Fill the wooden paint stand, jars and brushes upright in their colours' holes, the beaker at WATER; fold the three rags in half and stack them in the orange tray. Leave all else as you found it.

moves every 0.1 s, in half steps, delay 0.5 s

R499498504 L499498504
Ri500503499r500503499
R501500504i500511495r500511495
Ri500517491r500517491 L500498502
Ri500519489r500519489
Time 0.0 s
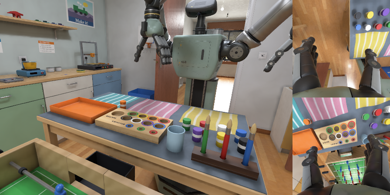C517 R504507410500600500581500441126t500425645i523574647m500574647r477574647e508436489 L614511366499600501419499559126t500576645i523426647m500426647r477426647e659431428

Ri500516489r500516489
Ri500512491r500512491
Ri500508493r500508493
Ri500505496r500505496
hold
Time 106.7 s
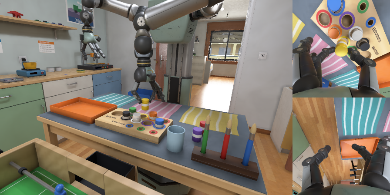C517 R409512499500600500589500454056t500462645i523599632m500536647r477599632e407413569 L497553415505600502405505469028t500524644i523422645m500478646r477422645e560446413

hold
L502498502
hold
hold
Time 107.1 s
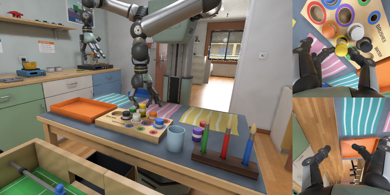C517 R409512499500600500589500454056t500462645i523599632m500536647r477599632e407413569 L495560416505600502405505469028t500524644i523422645m500478646r477422645e556450415

hold
L504498501
L506498501
hold
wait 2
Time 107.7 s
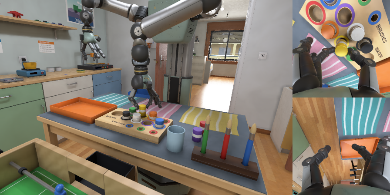C517 R409512499500600500589500454056t500462645i523599632m500536647r477599632e407413569 L495560416505600502405505469028t500524644i523422645m500478646r477422645e556451415

L502500500
L502502500
L502504502
L502506502
L502508500
L502508500
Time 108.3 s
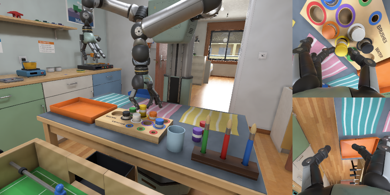C517 R409512499500600500589500454056t500462645i523599632m500536647r477599632e407413569 L495560416505600502405505469028t500524644i523422645m500478646r477422645e556451415

L502506502
L502502502
L502500500
hold
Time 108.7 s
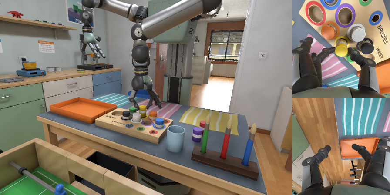C517 R409512499500600500589500454056t500462645i523599632m500536647r477599632e407413569 L495561416505600502405505469028t500524644i523422645m500478646r477422645e556452415

hold
hold
L502500502
L502502502
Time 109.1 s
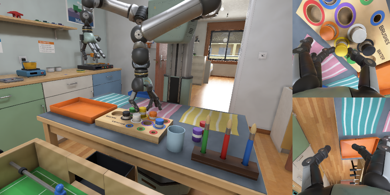C517 R409512499500600500589500454056t500462645i523599632m500536647r477599632e407413569 L495563416505600502405505469028t500524644i523422645m500478646r477422645e555453416

L504504501
L504508501
L502510502
L502508502
L502506502
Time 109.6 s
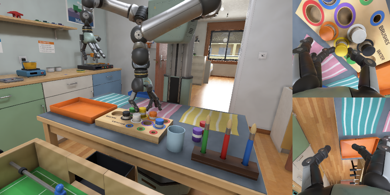C517 R409512499500600500589500454056t500462645i523599632m500536647r477599632e407413569 L495563416505600502405505469028t500524644i523422645m500478646r477422645e555453416

L502504502
hold
hold
Lt500508500i500492496m500495500r500492496
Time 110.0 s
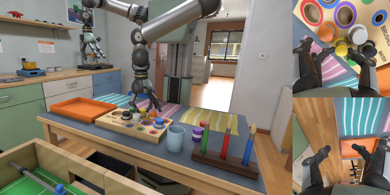C517 R409512499500600500589500454056t500462645i523599632m500536647r477599632e407413569 L495565416505600502405505469028t500524644i523422645m500478646r477422645e555454416

Lm500496500
Lt500508500i500492496m500496500r500492496
Li500492495m500495500r500492495
Lt500501500i500492495m500497500r500492495
Lt500498500i500492495m500499500r500492495
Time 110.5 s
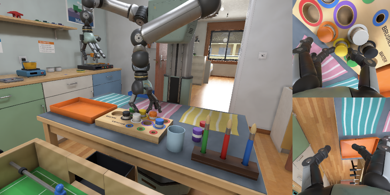C517 R409512499500600500589500454056t500462645i523599632m500536647r477599632e407413569 L495566416505600501405505469029t500524644i523422645m500478646r477422645e555455416

L504498499i500493495r500493495
Lt500498501i500493495r500493495
Li500493494r500493494
Li500494495r500494495
